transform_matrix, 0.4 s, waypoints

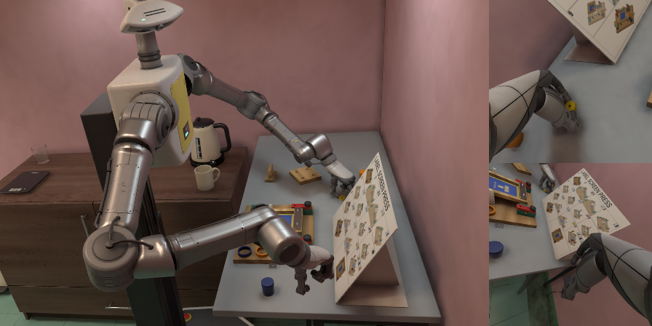R 465 -442 151, 0 0 -100, 74 67 0, 17, tips 16 27 122, 17 75 123, 7 47 80, -11 43 71. L 642 175 3, 0 0 -100, -79 61 0, 9, tips 17 -34 122, 18 -70 123, 7 -47 79, -11 -44 70. Base. Camera 399 -1259 922, -7 89 -45, 99 3 -11
right matrix: -0.673 0.740 0.001 0.465 0.740 0.673 -0.004 -0.442 -0.004 -0.002 -1.000 0.151; gripper: 0.017; thumb: 0.016 0.027 0.122; index: 0.017 0.075 0.123; middle: 0.007 0.047 0.080; ring: -0.011 0.043 0.071
left matrix: -0.612 -0.791 0.002 0.642 -0.791 0.612 -0.001 0.175 -0.001 -0.003 -1.000 0.003; gripper: 0.009; thumb: 0.017 -0.034 0.122; index: 0.018 -0.070 0.123; middle: 0.007 -0.047 0.079; ring: -0.011 -0.044 0.070
base: 0.000 0.000 0.000

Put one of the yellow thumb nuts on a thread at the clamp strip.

right matrix: -0.673 0.740 0.001 0.465 0.740 0.673 -0.004 -0.441 -0.004 -0.002 -1.000 0.151; thumb: 0.016 0.028 0.122
left matrix: -0.609 -0.793 0.001 0.637 -0.793 0.609 0.001 0.172 -0.001 0.000 -1.000 0.031; gripper: 0.000; thumb: 0.017 -0.041 0.120; index: 0.019 -0.064 0.121; middle: 0.007 -0.047 0.074; ring: -0.011 -0.044 0.065
